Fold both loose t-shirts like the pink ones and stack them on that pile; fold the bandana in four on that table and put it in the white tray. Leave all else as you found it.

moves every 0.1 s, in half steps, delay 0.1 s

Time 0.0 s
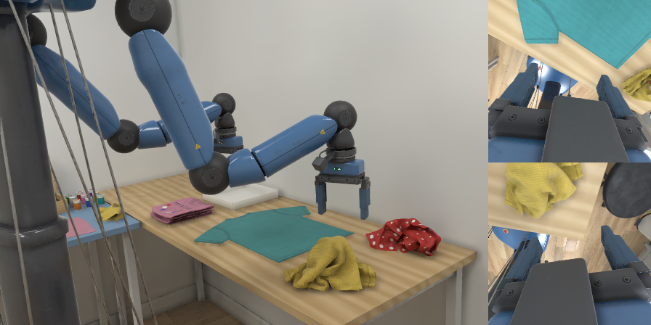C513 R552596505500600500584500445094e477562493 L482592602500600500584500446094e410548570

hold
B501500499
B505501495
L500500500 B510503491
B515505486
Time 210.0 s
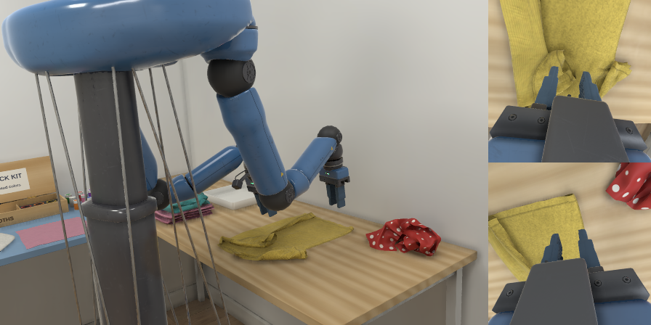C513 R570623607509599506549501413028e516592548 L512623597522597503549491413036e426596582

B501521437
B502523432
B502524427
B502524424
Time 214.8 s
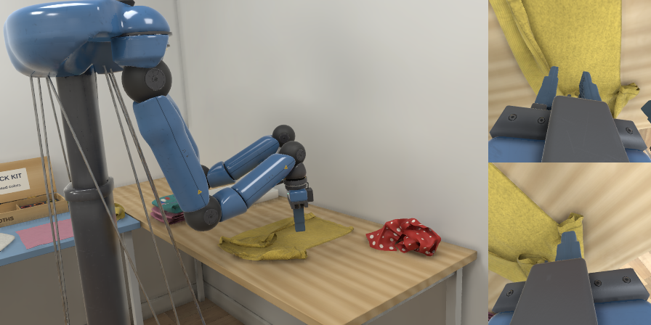C513 R532628569504600500503500400000e466595528 L537621617513599503522500402036e455594618

R469524546499494503500 L547504509499488503500
R473530541500494504500 L550506505500488500500
R478534534500494504500 L547506505500488500500
R484536521502494503500 L545506506499488503500
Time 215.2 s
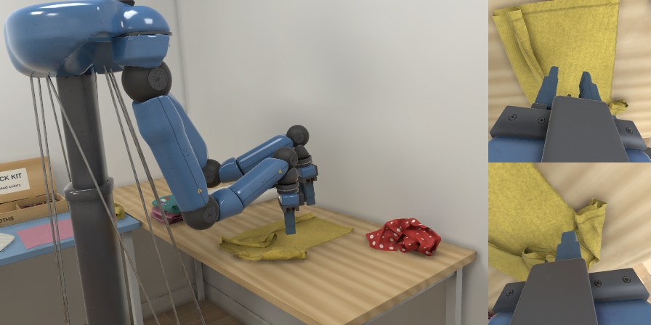C513 R526634579502600499507499400000e465595530 L548623619511599503531500405036e465591619

R492540507501496502500 L544506507498488501500
R497544495501498502500 L540506504500490500500
R500542484 L535508505500490500500
R503524470 L531508501500492500500
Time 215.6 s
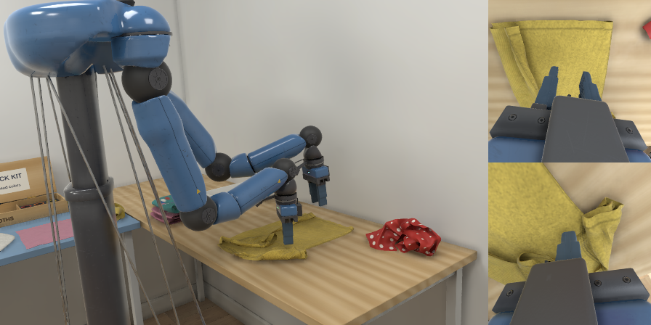C513 R525644580500600500510500400000e463596530 L557624620509600504539500408036e473586619

R506506459 L528508497500492500500
R508498451 L527506495500492500500
R509500444 L525508495498492501500
R509500444 L524510493498492501500
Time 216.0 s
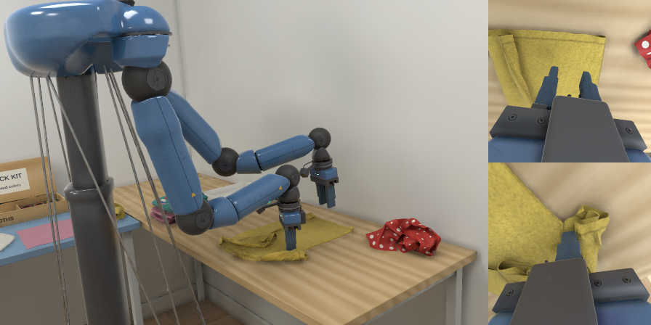C513 R526645570500600501510501400000e461597526 L564626620508600504545500411036e479582619

R505500446 L524512493500492500500
R507500449 L524512493500492500500
R507502449 L524512493498494501500
R506502448 L521514492499494503500
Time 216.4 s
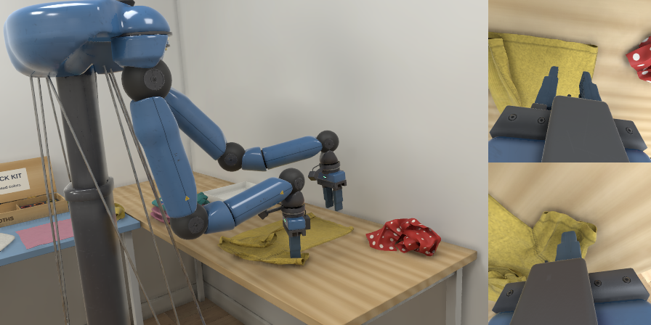C513 R528646558500600501510501400000e458598522 L569629618507600504550500413036e484578618

R506502448 L519514493500492500500
R506502443 L517514493500492500500
R507502440 L512516493500494500500
R505500446 L512516493500494500500
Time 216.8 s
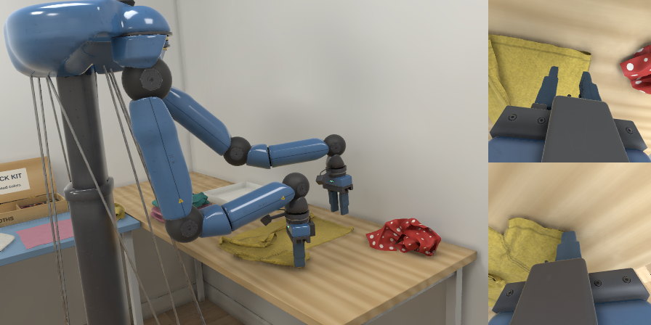C513 R529646546500600501510501400000e455599518 L573633616506600504555500416036e489573617

R503496454497498499510 L512518493500494500500
R500482468497492499509 L513518495499496498500
R499468482500484500517 L511520496
R499460494501478497500 L507518496500498500500
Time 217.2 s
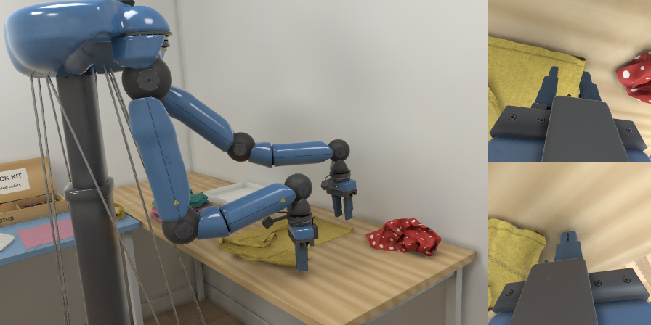C513 R530644537500600500514500401007e454599517 L576637615506600504558500418036e493569617

R498458504501474495515 L505514497
R495462512501470495500 L503514498
R492466518503470494519 L503512498
R491472524503472494500 L502510499
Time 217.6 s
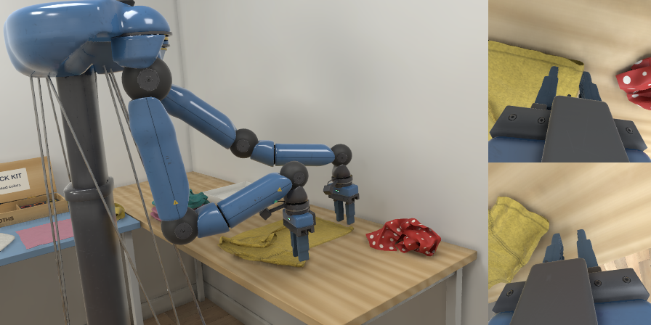C513 R529635538504600502535500406030e453599516 L577641614506600504558500419036e495567616

R491480524501476495503 L500506500
R491486519501482497500 L500504500
R493492516501488497500
hold
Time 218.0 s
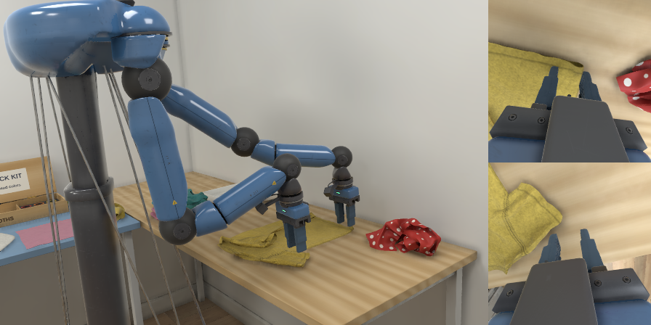C513 R527631543507600504549500413034e452599517 L577642614506600504558500419036e496565616

R499498503500498500500
hold
R500500500
hold
hold
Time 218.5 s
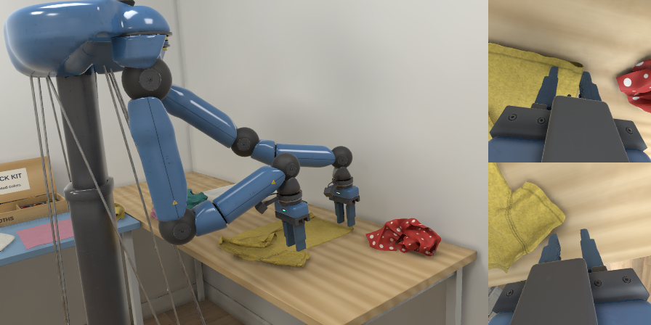C513 R527631544507600504551500414034e452599517 L577642614506600504558500419036e496565616

R499500498
hold
R501500497
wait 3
R498504508500498500500
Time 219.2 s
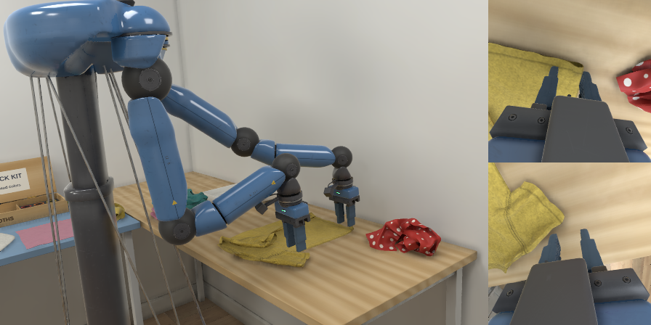C513 R527631543507600504551500414034e452599517 L577642614506600504558500419036e496565616

R497508518499496503500 L498502501
R496516525496494505500 L498504501
R497522530496494505500 L497506499
R497524527497494506500 L497506499
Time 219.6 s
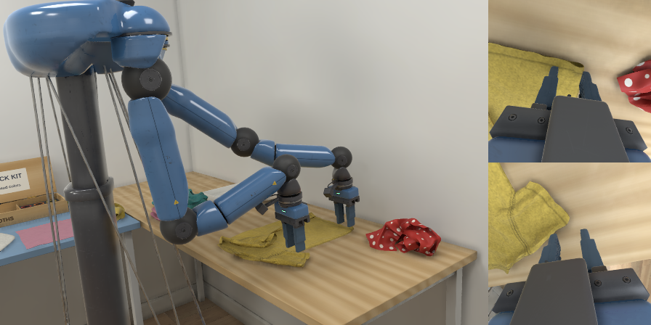C513 R527633547506600503553500415034e453599517 L577643614506600504558500419036e496566616

R498526524497492506500 L498506501
R500528519499494505500 L500506500
R499530514499496503500 L500508500
R502528511 L500508500
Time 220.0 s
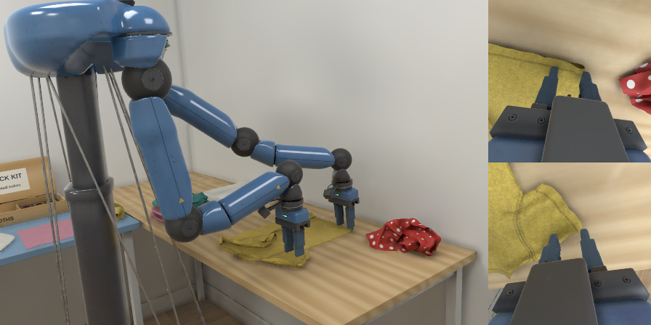C513 R526639552501600501557500418034e455599519 L577644614506600504558500419036e496565616

R502526508 L500506500
R500520504500500500500 L500504500
R501514502 L500504500
R500508500
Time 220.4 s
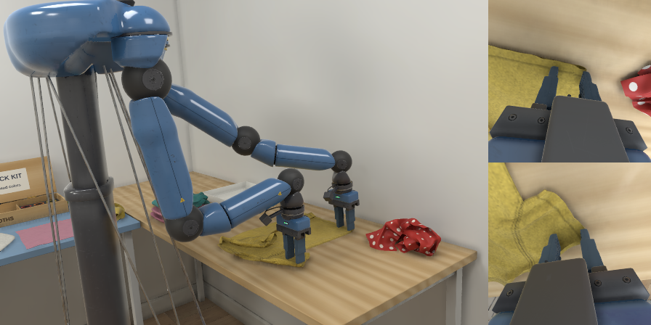C513 R527645554500600500558500419034e455599520 L577646614506600504558500419036e497564616

hold
hold
hold
R500500500
R500502500 L500504500
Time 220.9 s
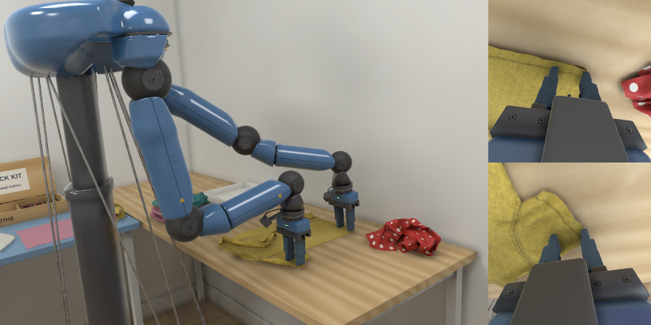C513 R527646554500600500558500419034e455599519 L577646614506600504558500419036e497564616

R500504500
R500506500 L500504500
R498506501 L500506500
R498504501 L500506500
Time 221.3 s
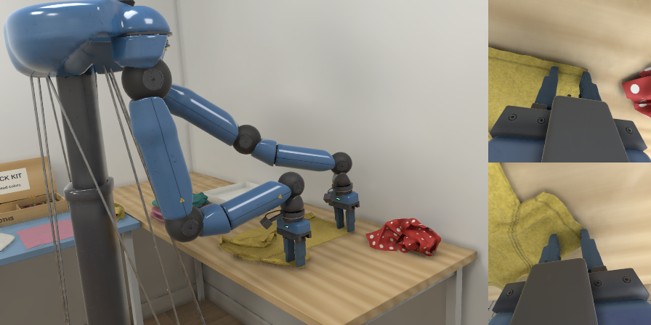C513 R527647554500600500558500419034e455599519 L577647614506600504558500419036e498563616

R500504500 L500504500
R500506500 L500506500
hold
hold
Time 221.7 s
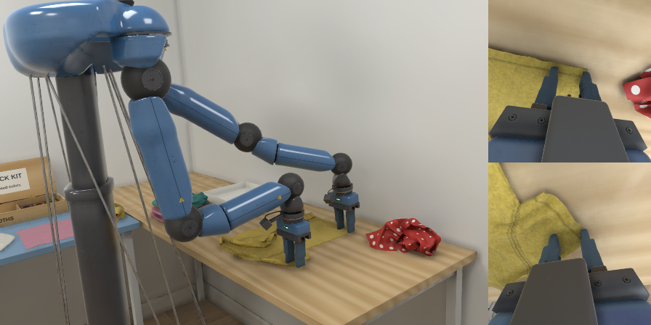C513 R527648554501600500558500419034e455599519 L577648614506600504558500419036e499562616

R500506500501500502490 L498506501500500500490
R498506501501500502490 L497506502500500500490
R498504504 L498506504500500500490
R496504505 L497508506
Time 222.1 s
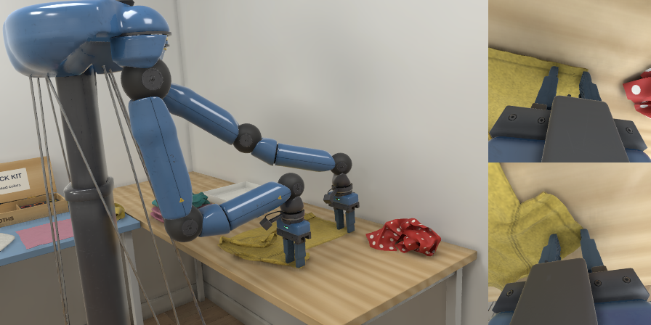C513 R527648554500600501558500419029e455599519 L577648614506600504558500419029e498563616

R496506505498500501490 L496508505500500500490
R496506505498500501490 L494506506500500500490
R497504506500500500490 L494508506500502500490
R495504508 L495508508
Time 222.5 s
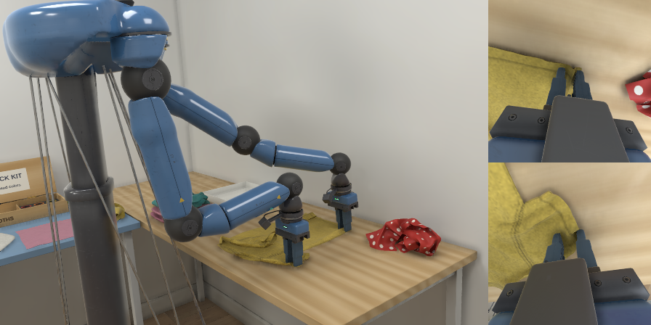C513 R526648555500600500558500419023e455599520 L576648615506600504558500419016e497564617

R496506505501500502493 L495508508500500500496
R496506505 L494508506
R496504505 L494508506
R496504505 L494510506
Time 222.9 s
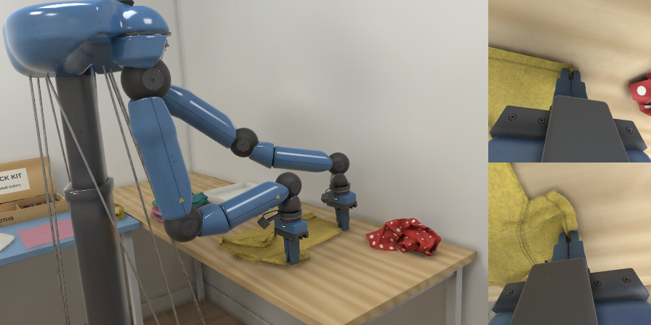C513 R525648556500600501558500418006e455599520 L575648616506600504558500419005e496566617

R497506506 L492510507
hold
L496510505
R498504501
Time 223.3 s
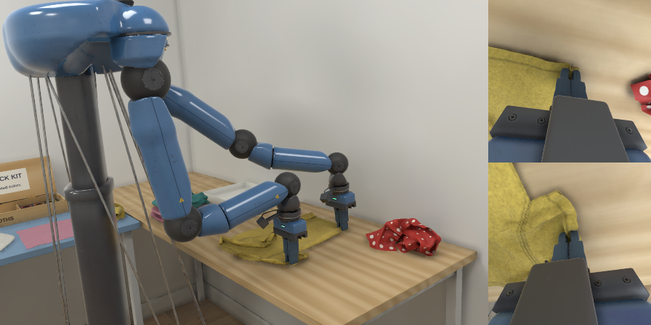C513 R525648557500600501558500418006e455599520 L575648617506600504558500419005e494567618

hold
R500506500500498500495
hold
hold
hold
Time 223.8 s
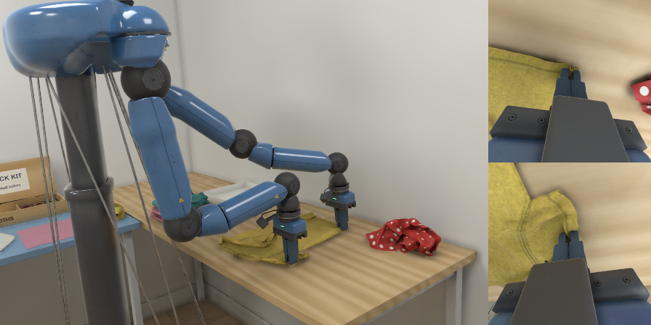C513 R524648557501600501559500419006e454599520 L575648617506600504558500419005e495567618

hold
hold
hold
R499492503 L497504502498500501500
R497480506499502498500 L496498505
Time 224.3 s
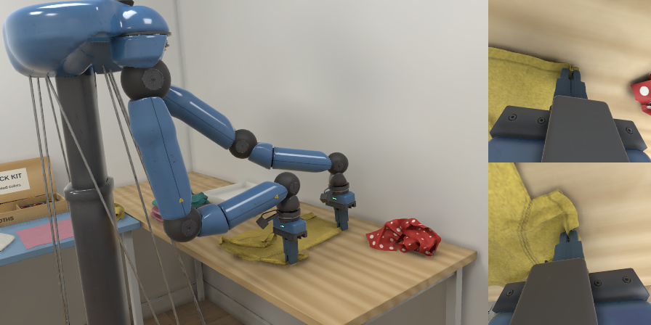C513 R524648557501600501559500419003e454599520 L575648617506600504558499419005e495567618

R493464511499502494500 L496488505497500499500
R488452514499500494500 L496480505496500498500
R485452518499500494500 L494478506
R484458521500500493500 L491480505496500498500
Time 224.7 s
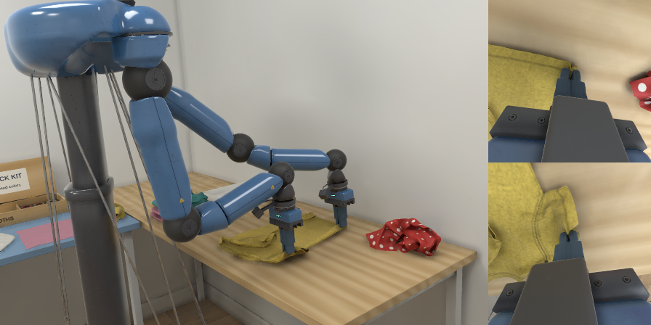C513 R523639560504600500558497419003e453599520 L574645619507600502558497419005e492571619

R484464524499500491500 L494484506495500496500
R482468525499500491500 L495488508494500497500
R478470529501500490500 L495488508492500495500
R474470534501498490500 L492490510491500493500
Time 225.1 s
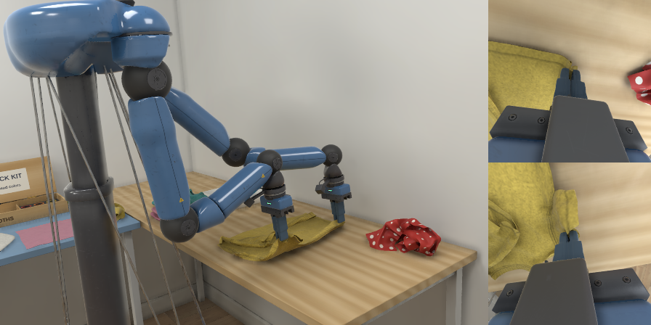C513 R519631565511599500557493418003e452599520 L573641620510600497558492419005e488574620

R471472538500498488500 L490490511491500493500
R471478541500498488500 L491490512491500493500
R472484540501500490500 L493492511491500493500
R472488540501500490500 L493496511491500493500
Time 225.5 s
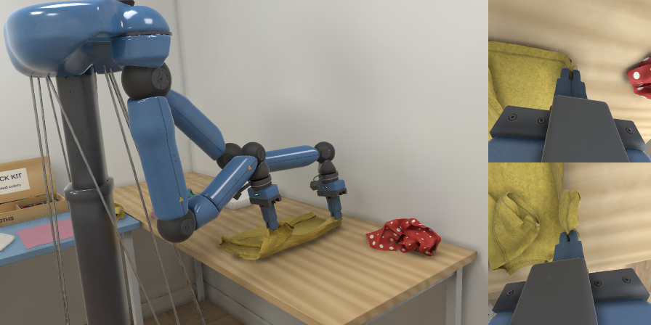C513 R512626574520598500558488419003e450599520 L571639622515598491557484420005e483579623

R472496540497500495500 L493498511490500494500
R471506541496500500500 L493502511490500494500
R471512541495500503500 L493504511491500493500
R471516541494500506500 L491506512491500493500
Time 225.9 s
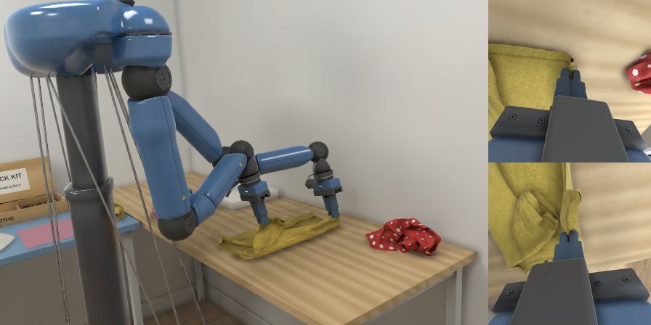C513 R506626583523597498557485419003e450599523 L569639625519597484556476421005e479582625

R472520540492502507500 L492506510491500493500
R474522539494502506500 L492508510491500493500
R475526536495500508500 L492510510491500493500
R477528532495500508500 L494508510492500495500
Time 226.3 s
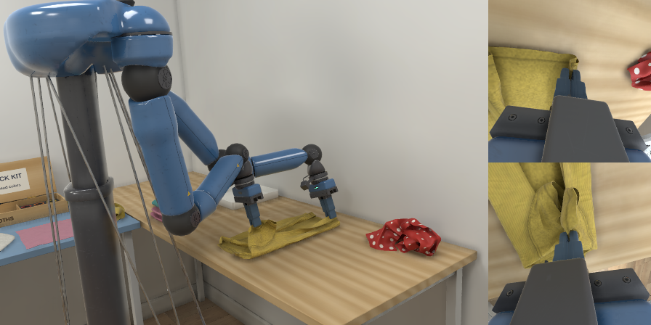C513 R500630592518598493557483420003e452598529 L567641627524594478555468423005e475584628

R478530529496502509500 L493510509494500497500
R480534528497502511500 L493512509495500496500
R482536525498502508500 L493512509495500496500
R484532521499502505500 L495510508495500496500
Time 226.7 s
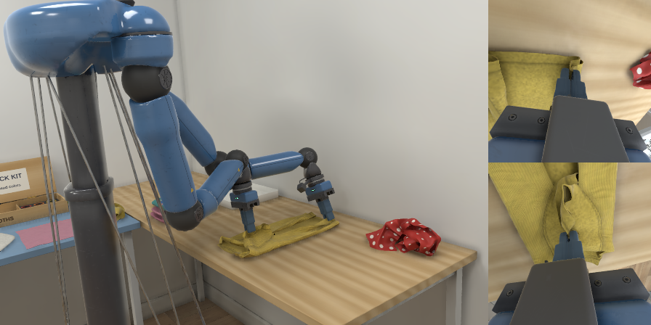C513 R495638598511599489557485419003e453597534 L566643629527592473554462424005e472586629

R489526513499500505500 L496508505
R494518510500500504500 L497504502497500499500
R498508504
R498502501
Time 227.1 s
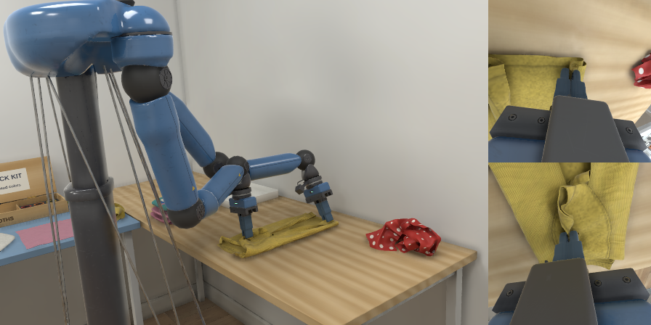C513 R493643601508599488557486419003e454596537 L565645630529591471553460426005e471587630

L500500500
hold
hold
R500500500500500500513 L500500500500500500511
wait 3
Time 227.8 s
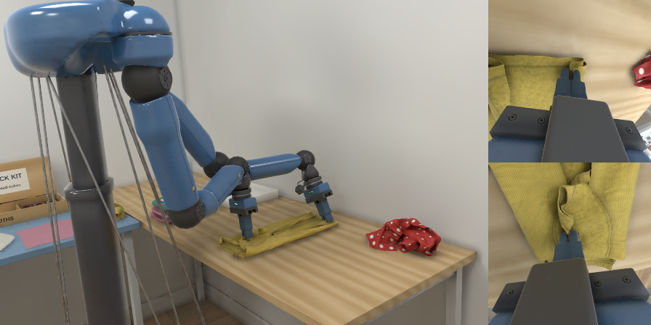C513 R493643601508599489557486419003e454596537 L565645630528591471553460426005e471587630

hold
hold
hold
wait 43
R500500500501500502503 L500500500503500501503
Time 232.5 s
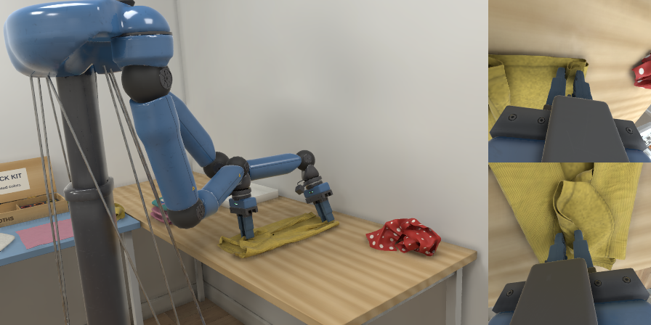C513 R493643601508599488557486419016e454596537 L565645630528591471553460426016e471587630

R498502501505500504500 L498500501506498503500
R494504506510500506506 L496500505511498507506
R489506513515498510500 L493502511519500512500
R484506521520498514500 L489504516523500515500
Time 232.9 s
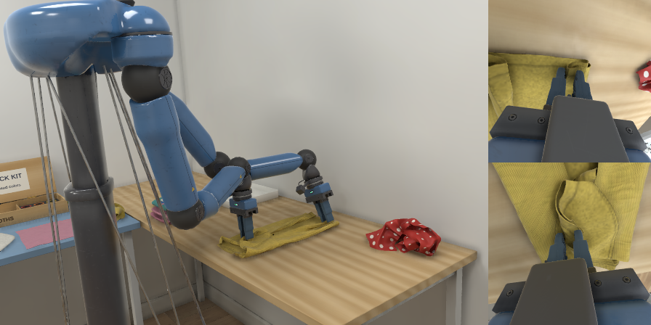C513 R492644602504600494558493419022e454596535 L565645631525594477555467423021e471586629

R478504529524500516500 L484504524519500512500
R473502537524500516500 L478502529512500509500
R469500542524500516500 L475498536508500505500
R469496542521500516500 L473496537505500504500
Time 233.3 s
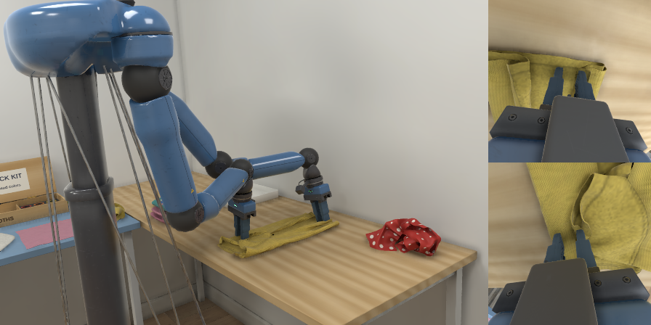C513 R487645609492599511558514420022e454597533 L561646637517598489557481420022e472586628

R479490531518500510500 L474492531502500503503
R491484519515500505506 L480484526500500500506
R501474509511502498500 L485472518
R505466504506502494507 L485464514500500500507
